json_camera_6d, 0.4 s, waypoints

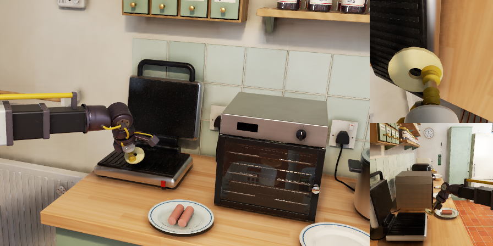R -168 116 1356, 11 70 71, -3 72 -70, 0. Camera 638, 4 -95 -30
{"arm": {"position": [-0.168, 0.116, 1.356], "rotation": [0.994, -0.050, -0.098, -0.033, 0.717, -0.697], "gripper": 0.000}}

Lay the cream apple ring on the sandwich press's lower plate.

{"arm": {"position": [-0.153, 0.097, 1.437], "rotation": [0.999, 0.016, -0.051, -0.052, 0.472, -0.880], "gripper": 0.000}}
